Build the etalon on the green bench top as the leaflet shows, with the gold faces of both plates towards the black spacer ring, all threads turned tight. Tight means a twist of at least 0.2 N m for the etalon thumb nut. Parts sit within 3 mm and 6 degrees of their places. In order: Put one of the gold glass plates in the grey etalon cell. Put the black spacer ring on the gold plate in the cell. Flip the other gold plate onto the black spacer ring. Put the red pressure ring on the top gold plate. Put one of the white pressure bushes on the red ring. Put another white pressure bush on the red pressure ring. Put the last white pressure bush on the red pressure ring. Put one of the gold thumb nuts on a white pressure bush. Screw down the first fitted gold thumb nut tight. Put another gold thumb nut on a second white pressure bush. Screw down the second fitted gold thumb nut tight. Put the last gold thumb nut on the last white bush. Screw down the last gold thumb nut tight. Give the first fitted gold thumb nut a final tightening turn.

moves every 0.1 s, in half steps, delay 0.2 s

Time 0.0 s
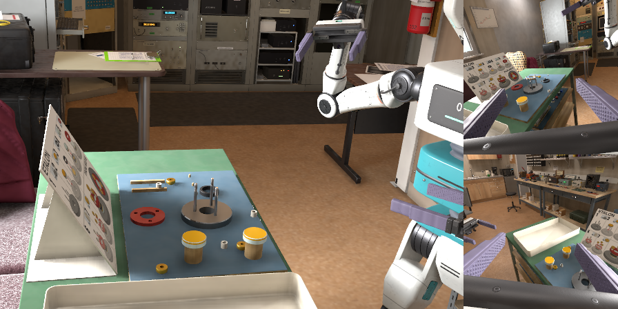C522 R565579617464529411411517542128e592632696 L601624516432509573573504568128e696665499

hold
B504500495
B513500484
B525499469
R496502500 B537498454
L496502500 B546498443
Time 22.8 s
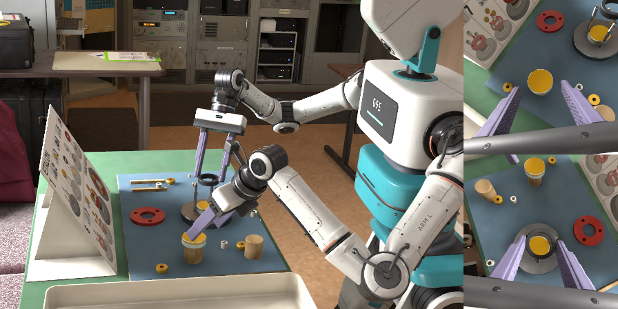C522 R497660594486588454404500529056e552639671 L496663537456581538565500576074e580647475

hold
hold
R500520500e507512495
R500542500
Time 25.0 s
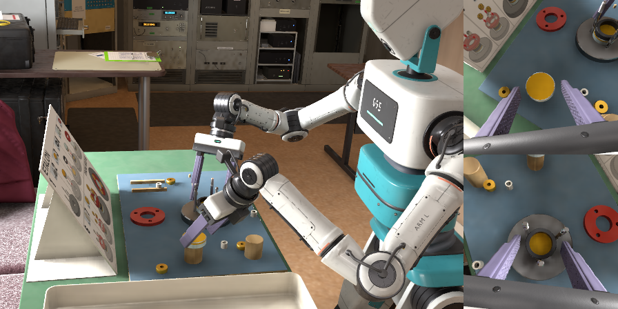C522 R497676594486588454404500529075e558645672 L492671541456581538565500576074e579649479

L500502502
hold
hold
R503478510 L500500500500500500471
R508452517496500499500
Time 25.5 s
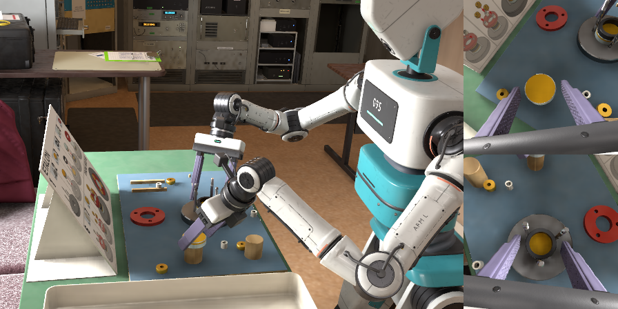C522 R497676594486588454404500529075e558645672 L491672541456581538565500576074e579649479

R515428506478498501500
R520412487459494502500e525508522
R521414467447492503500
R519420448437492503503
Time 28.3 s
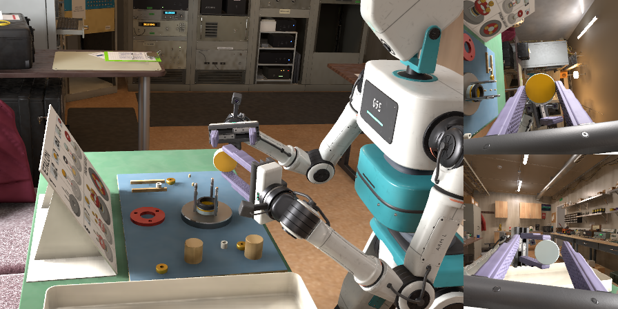C522 R510620567497478402401513500078e577668650 L507624554443487581493402479054e610674511

L509474505511496495500
L504492503
hold
hold
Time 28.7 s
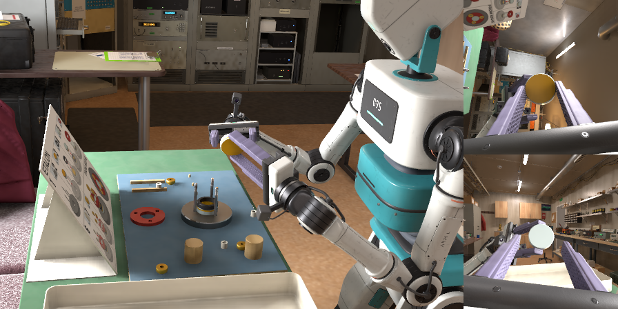C522 R510620567497478402401513500078e577668650 L510617556437478575488408462054e613675516

R498496484
R499490465
R497488461
R499490465
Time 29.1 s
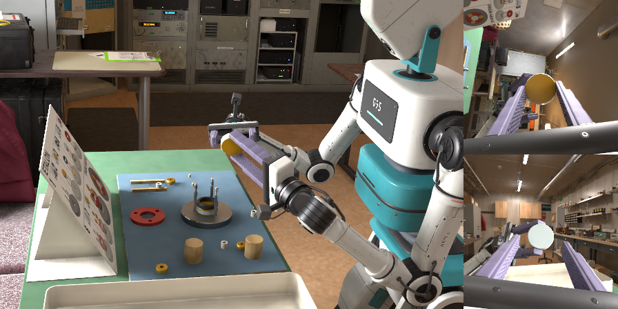C522 R510619564497478403401513500078e577668650 L510617556438478575488408463054e613675516

R498494471
R499496476
R500496486
hold
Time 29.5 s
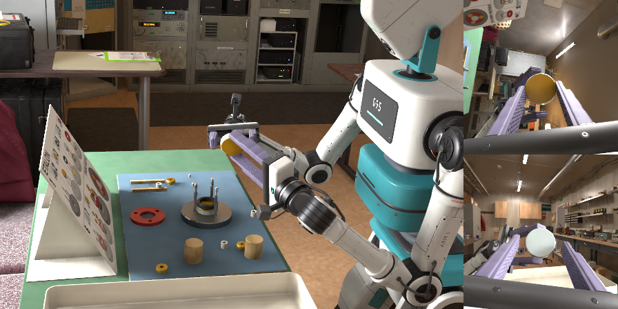C522 R510617557497478403401513500078e574667645 L510618556438478575488408463054e613675516

hold
R500500502500500500468
hold
hold
hold
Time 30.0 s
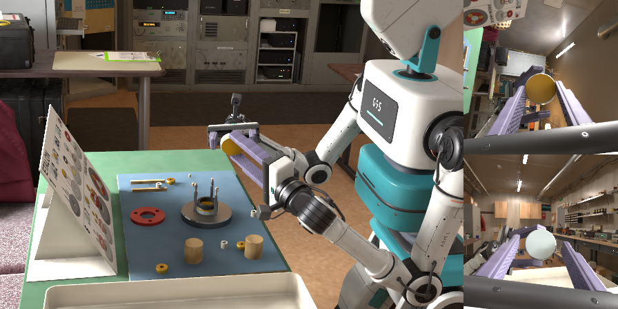C522 R510617556497478402401513500072e574667645 L510617556438478575488408463054e613675516

hold
R500500500
hold
hold
L500500500500500500522
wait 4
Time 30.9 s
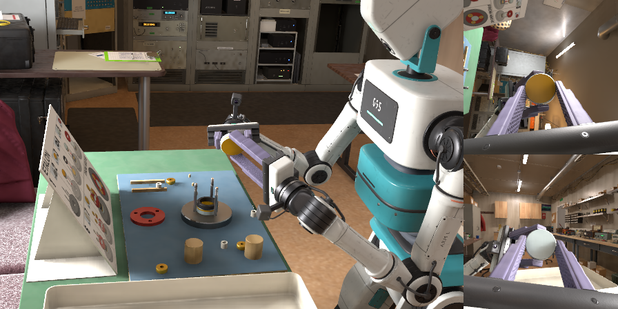C522 R510617556497478402401513500055e574667645 L510618556438478575488408463062e613675516

hold
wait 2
R499494518 L514506484
R496494540506500501500e495494523 L529514468496500499496
R492514559524502499500e488484555 L537532467479504503500
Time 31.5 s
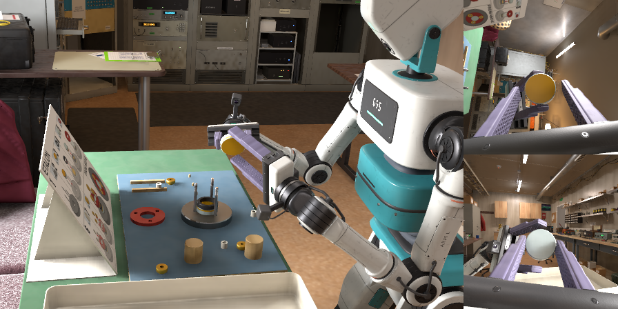C522 R510617557497478402401514500055e574667646 L510618555438478575488408463076e615675515

R486538569541506498500 L534550472460508509491
R484558570551508499500 L519558491448510513500
R484566568557508498500 L507558509441512514494
R484570568559510496500 L500560514440512512500
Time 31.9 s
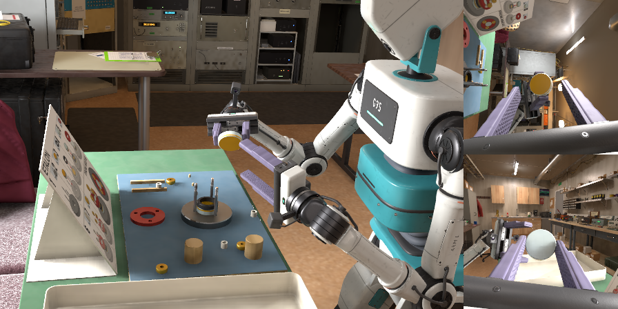C522 R507622570494500400401514506055e571661662 L518626549441492580491402483067e618674503

R484570570559508498500 L500560512440512512495e463480446
R486568573559508498500 L501560510438512511500e460478454
R483566574559510496500 L499558510438512511496
R485566577559510496500 L499558508439510514500
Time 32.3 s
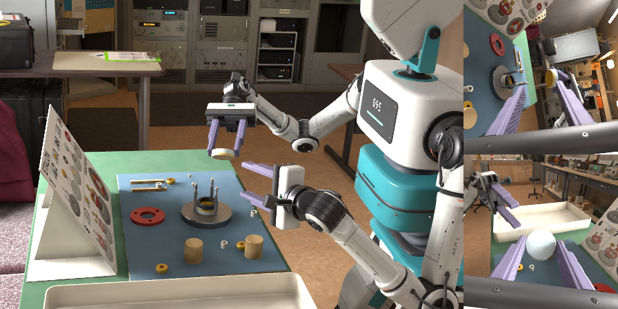C522 R504638586488544411402510518055e566649678 L518640552448525582502405530057e610670490

R486562571555508498500 L499558506439510514495
R486548542540506500500e476478499 L499556506440512512500
R486534512526504500500 L497554506440512512495
R492518499 L495554503439512514500
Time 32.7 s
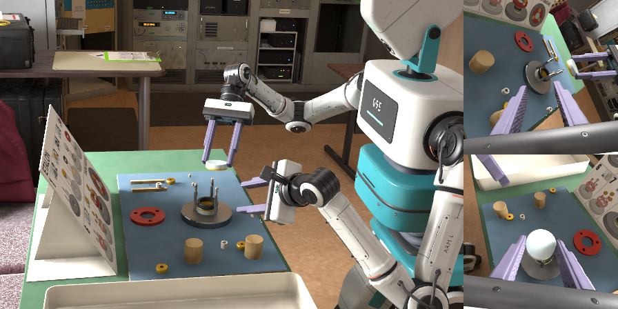C522 R501652601483577438404502528055e561640682 L518653553450555567515430570048e600664483

R498504500504500501500 L498552502439512514495
R500500500500500500500 L498552502440510512500
L495548503442510512500
L489546505458508508500e459474504
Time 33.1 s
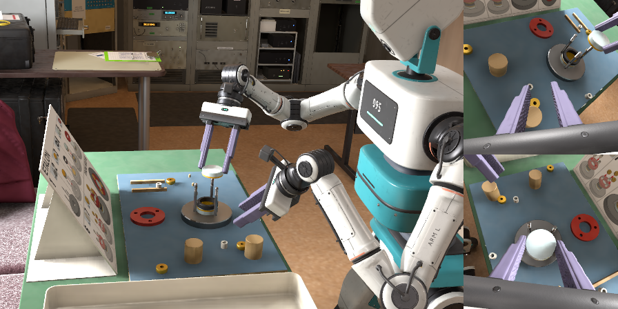C522 R499655602483582445404499529055e559639681 L517665554448576540528471592038e589659483

L485540506475504505500e469472492
L490524503490502503500e485484494
L498506502498502500497
L500500500500500500497
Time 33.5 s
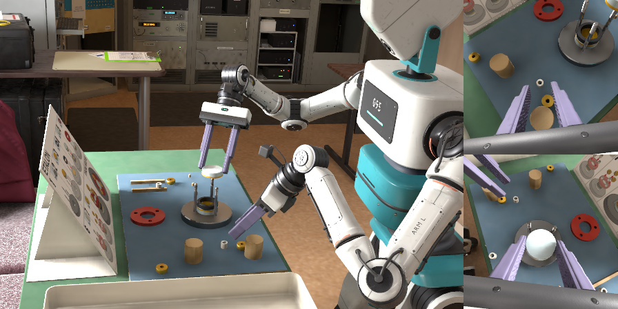C522 R499655602483582445404500529055e559639681 L514674555445581519533500594038e582655483

hold
hold
hold
hold
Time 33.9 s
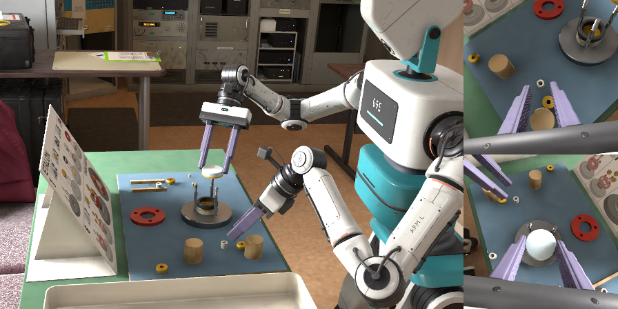C522 R499655602483582445404500529055e559639681 L514674555445581519533500594035e582655483

R497502479
R491504460
R489510462
R493514475500500500500
R496518487
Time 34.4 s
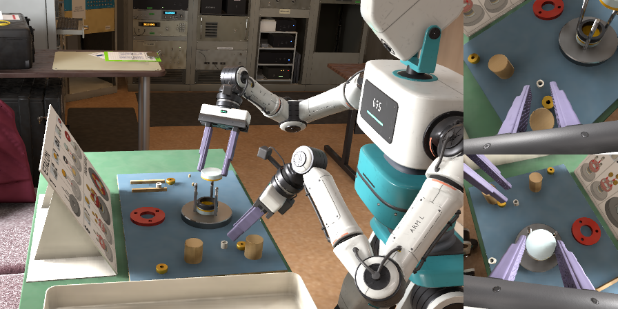C522 R498656596483582445404500529055e556640676 L514674555445581519533500594035e582655483

R499518496
R500512500
hold
hold
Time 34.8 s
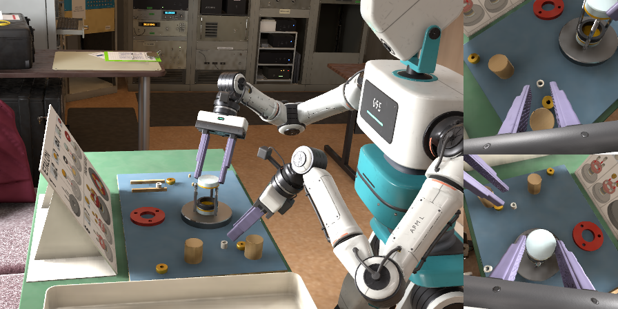C522 R497660594483582445404500529055e557641675 L514674555445581519533500594035e582655483

R502518500
R502536500
R502544500
R502544500
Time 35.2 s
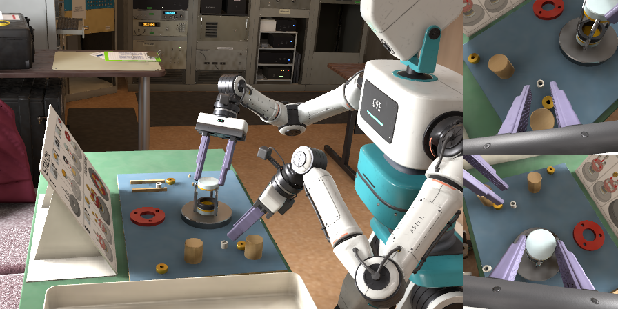C522 R497663594483582445404500529055e558643676 L514674555445581519533500594035e582655483

R500536498
R500524498500500500520
hold
R502508500
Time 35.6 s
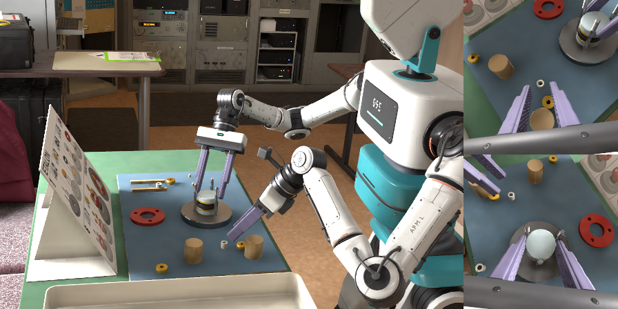C522 R497671594483582445404500529055e561645676 L514674555445581519533500594035e582655483

hold
hold
hold
hold
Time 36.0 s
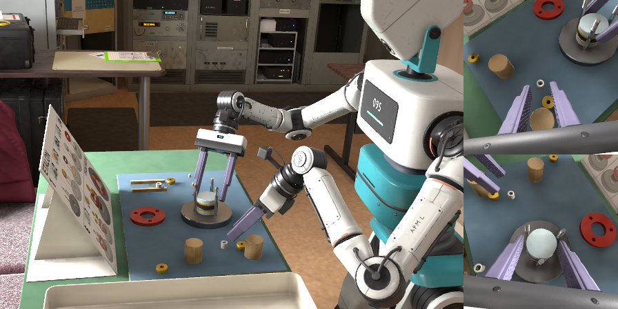C522 R497672594483582445404500529075e561645676 L514674555445581519533500594035e582655483

hold
R504480513
R508458527
R507442539e499480520
R502436545500502498508
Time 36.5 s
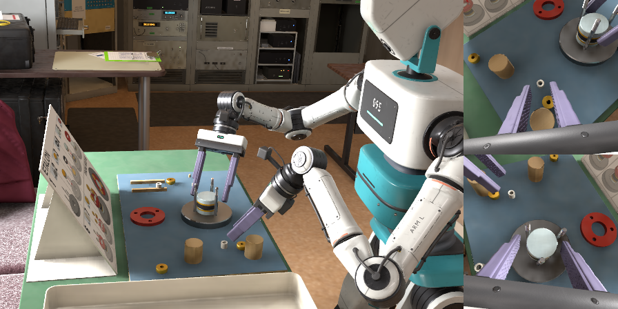C522 R498669596483582445404499529075e562643679 L514674555445581519533500594035e582655483

R474442543498508500500
R442456536496516501519
R416484521496522501500
R400510504496524501509
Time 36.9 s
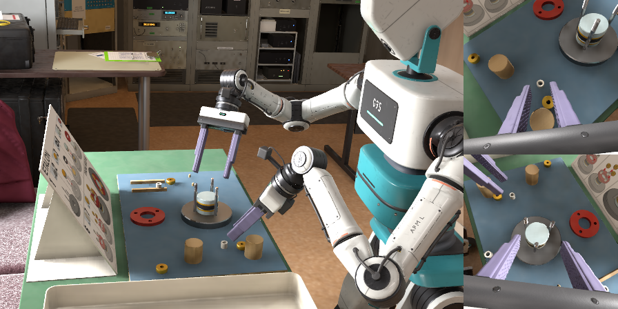C522 R494656605480581445406500534085e559638681 L514674555445581519533500594035e582655483

R398524492495522503500
R407532487495522503505
R425540475497518504500
R444548464497514504500
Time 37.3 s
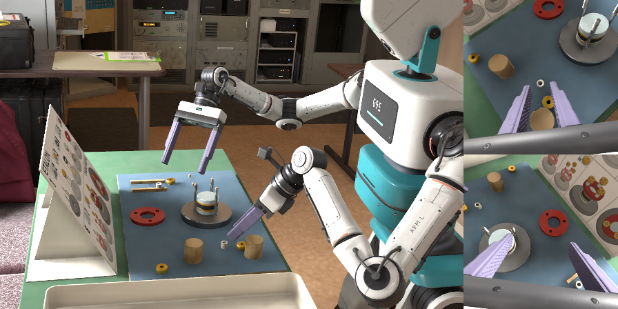C522 R473659606471579446413501549107e552638673 L514674555445581519533500594035e582655483

R464550457499510504500e492522458
R480550457e497524461
R491544460500502502500
R499534467
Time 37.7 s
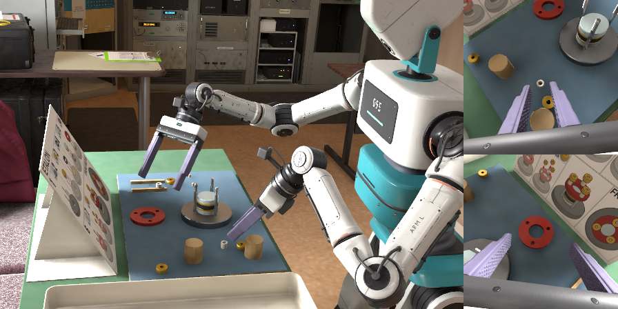C522 R463669598465578448417500556107e550641664 L514674555445581519533500594035e582655483

R501520480
hold
hold
hold
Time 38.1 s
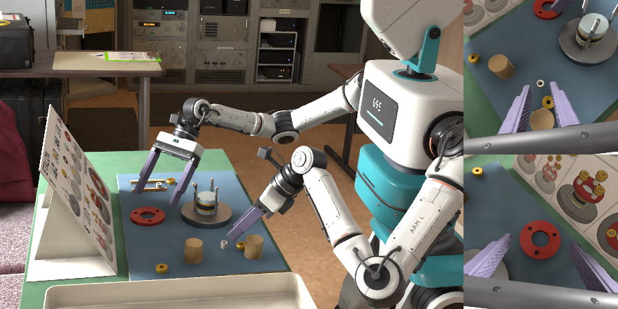C522 R462675592464578448418500557107e550643661 L514674555445581519533500594035e582655483

R493514491
R488526482
R485530478
R486528482
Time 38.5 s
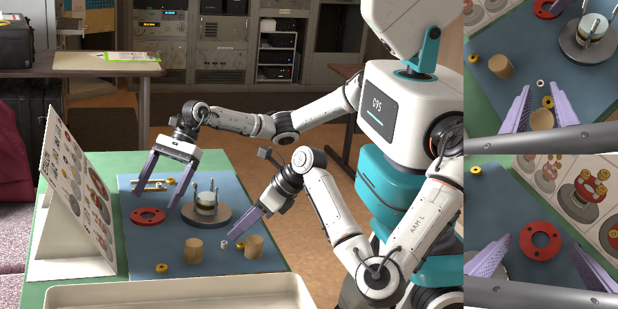C522 R461678590464578448418500557107e549644659 L514674555445581519533500594035e582655483

R490524484
R492520487
R495510491
hold
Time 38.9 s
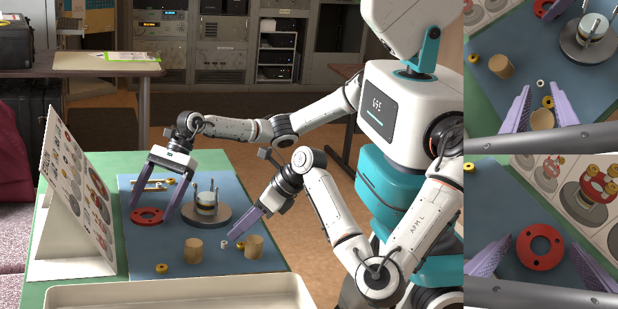C522 R458683587464578448418500557107e548644655 L514674555445581519533500594035e582655483

hold
R500500500500500500472
hold
hold
hold
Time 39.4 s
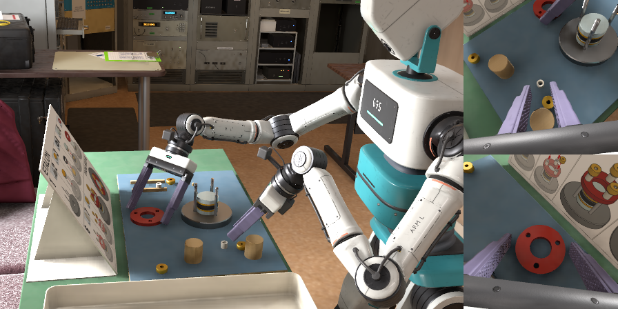C522 R458683586464578448418500557104e548644655 L514674555445581519533500594035e582655483

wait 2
R500498500
R498478500
R498454500
R500432500
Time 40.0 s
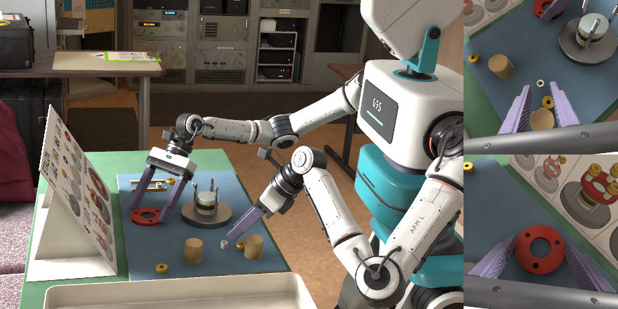C522 R458683586464578448418500557090e548644655 L514674555445581519533500594035e582655483

R502420502
R504414503
R509418505500496500500e483472504
R530428516500490498500e496482516
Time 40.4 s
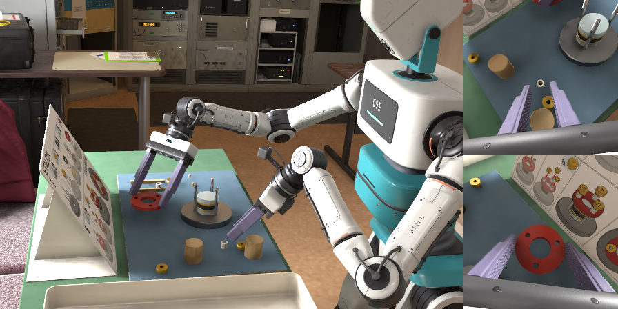C522 R458667586464578448418500557090e544638657 L514674555445581519533500594035e582655483

R553440528500484498500
R573466541500478500500
R586490547498474500500
R592504549498472498500
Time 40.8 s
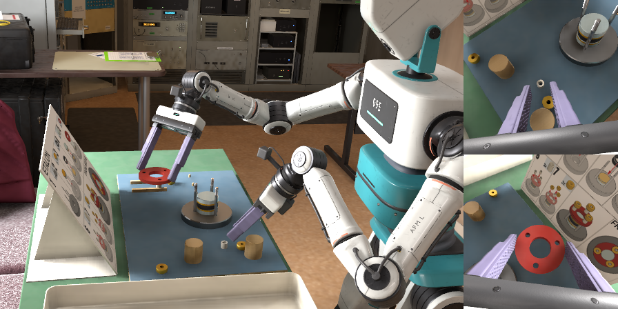C522 R466652591469578446413500549090e546636664 L514674555445581519533500594035e582655483

R594508550500472498500
R592508549500472498500e551514556
R587510545500472498500
R565512523500478498500
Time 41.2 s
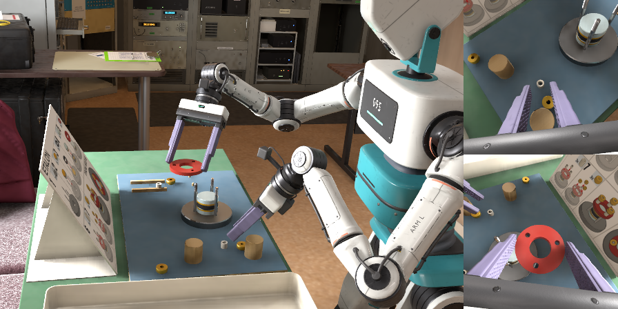C522 R487653602480578440405500531090e557639678 L514674555445581520533500594035e582655483

R540512500500486498500
R517510492
R505504497500498500500
hold
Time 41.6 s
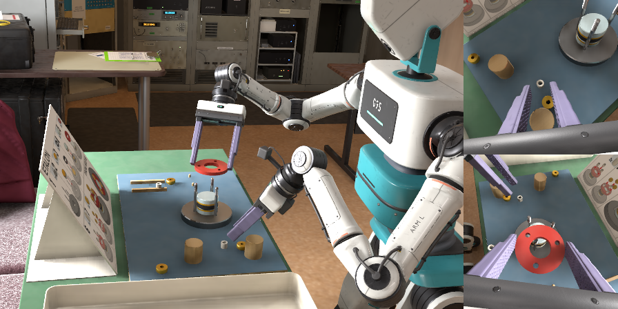C522 R499655606489578438402500518090e562640682 L514674555445581519533500594035e582655483

hold
R497502481
R493502463
R491502450
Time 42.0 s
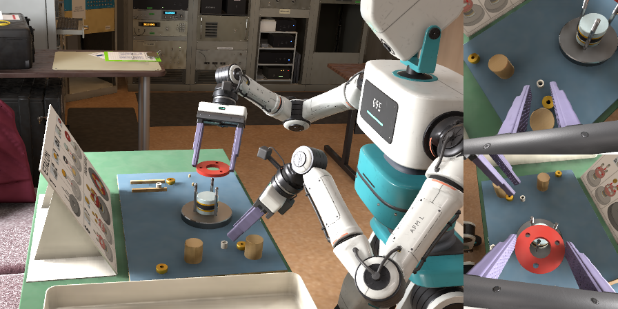C522 R499656604489578438402500517090e561640681 L514674555445581519533500594035e582655483

R491502450
R493508463
R495514477
R497518490
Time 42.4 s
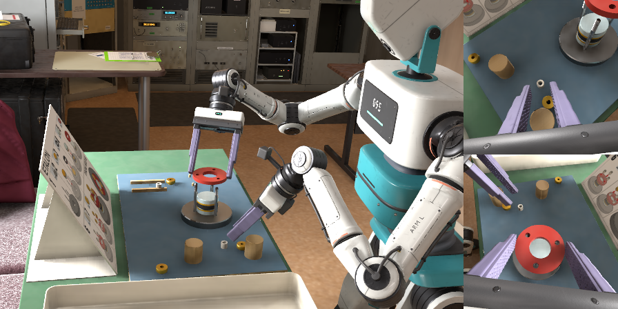C522 R497657594489578438401500517090e556641675 L514674555445581519533500594035e582655483

R500518498
R500510500
hold
hold
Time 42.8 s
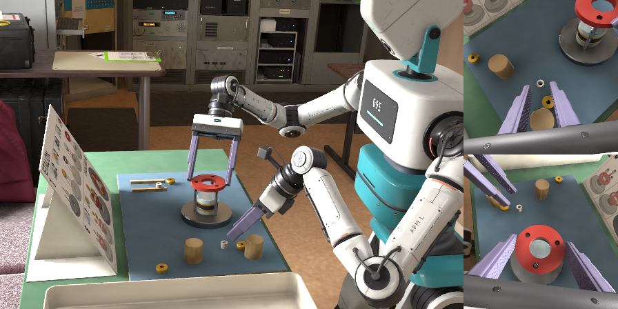C522 R497660593489578438402500517090e557643674 L514674555445581519533500594035e582655483

hold
R502520500
R502538500
R500538500498500500500
R500526500498500500519
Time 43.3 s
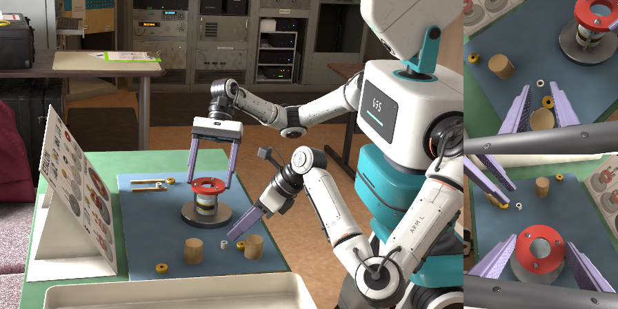C522 R497665593489578438401500517090e559644675 L514674555445581519533500594035e582655483

R500514500
hold
hold
hold
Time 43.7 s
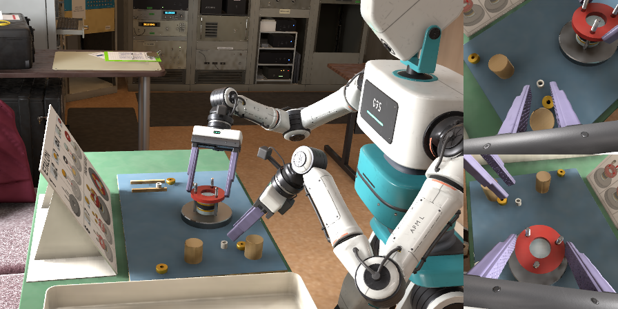C522 R497668593489577437401500517108e560645675 L514674555445581519533500594035e582655483

hold
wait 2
L492514503
L481528505
L479532507
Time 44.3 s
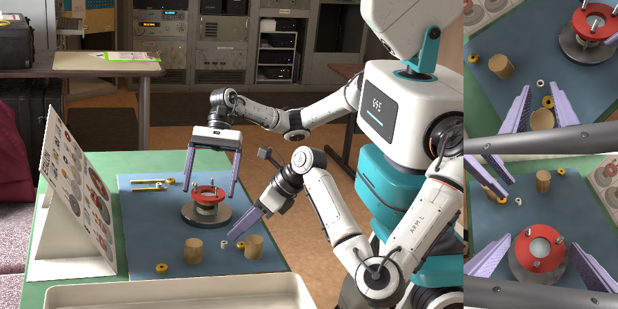C522 R497668593489577437402500517109e560645675 L513676555445581519533500594035e582655483

L481530507
L483526506
L487520504
L494510503
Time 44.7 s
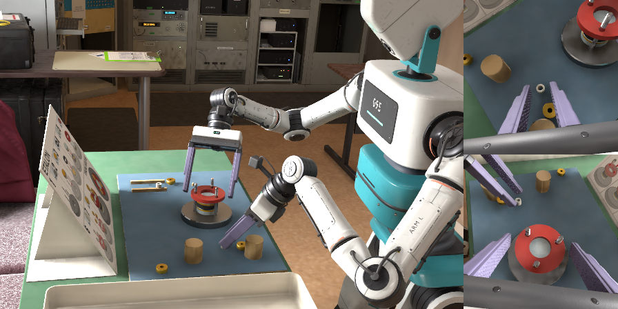C522 R497668593489577437402500517109e560645675 L509682557445581519533500594035e583656485

L498502502
hold
hold
R502484514502502500500e501498504 L500500500500500500473
R501470535502504500500
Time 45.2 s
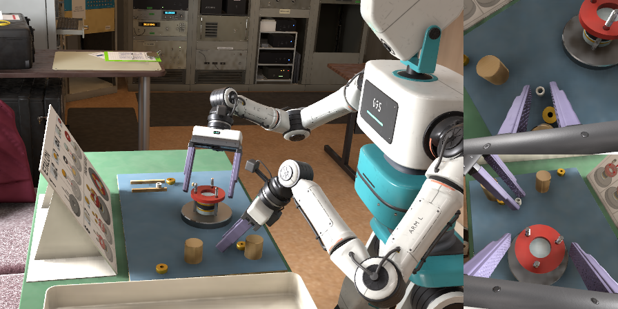C522 R497668593489577437401500517109e560645675 L508684557445581519533500594035e583656485

R495468562500512500500
R490470583502522498500
R489474593502528498500
R486476597502532498500
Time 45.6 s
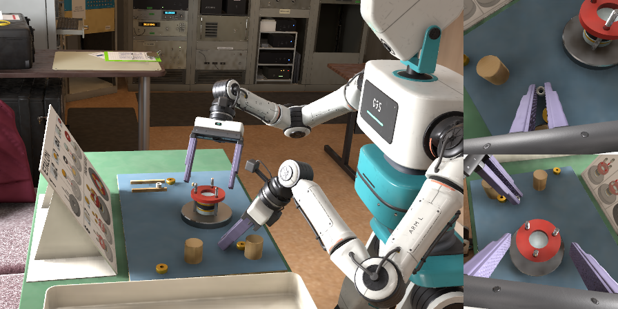C522 R496662603485578439403500524109e564642682 L508684557445581519533500594014e583656485

R486478599505532497500e536478543
R486478599505530497500
R484480599504532499500
R484480601504532499500 L500496500
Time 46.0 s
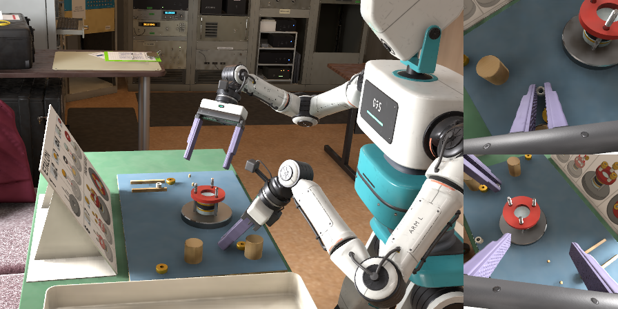C522 R493657625472580446412501547109e572637693 L508684557445581519533500594014e583656485

R486478599502530498500 L500478502
R487482591502528498500e527476524 L497458510500502500500
R485498563504522499500 L494444529500504498500
R483512532502514498500 L491434551500506500500e437460530
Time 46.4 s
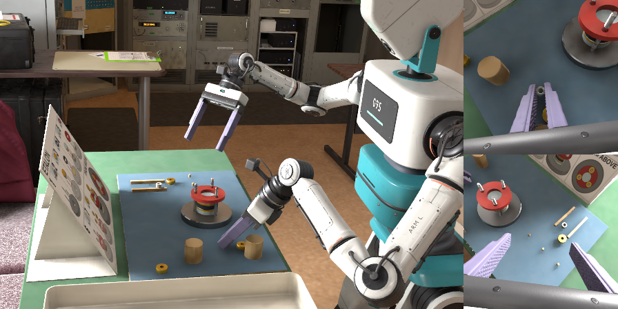C522 R490652647461581456425501566109e580630700 L508680558445581520533500594014e581655486

R488512512 L489432565500508500500e423442530
R495504503502502500500 L488434569500510500500e428438536
L490436571500510498500e436436541
L488440569500510500500e445438543
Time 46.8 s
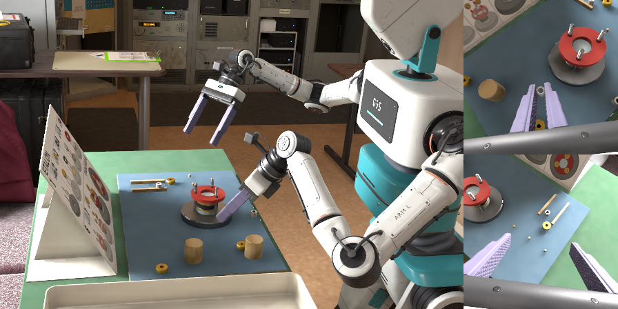C522 R487653653459582460431501573109e580630701 L506666569446581522538500593014e566644494

L488464557e466462540
L490488543502504500500
L495496523
hold
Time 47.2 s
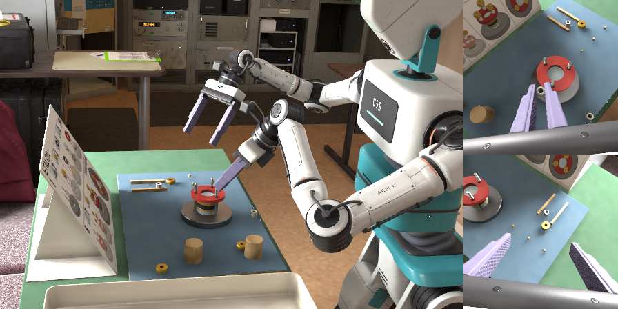C522 R487653653458582461432500573109e580630701 L503656583448582525543500590014e557635503

L500500500
hold
L498502502
L496504512
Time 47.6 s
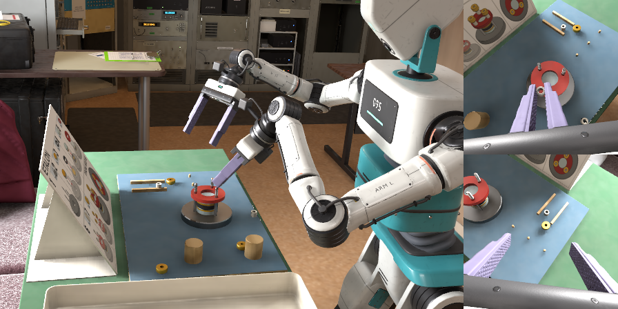C522 R487653653458582461432500573109e580630701 L503656585448581526544499590014e557635503

L493508521
L494512517498498500500
L497516508
R500500500 L500516502
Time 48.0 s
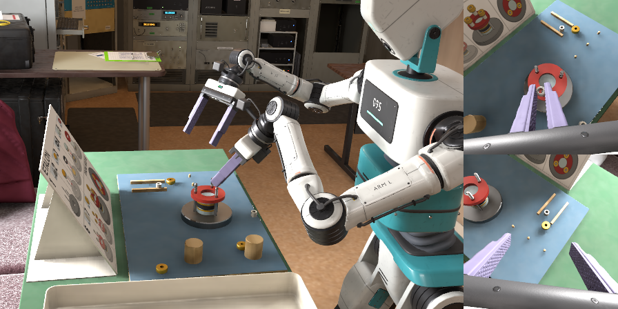C522 R487653653458582461432500573109e580630701 L502657588448582525543500590014e556635506

L500516500502500502500
L500510500
hold
hold
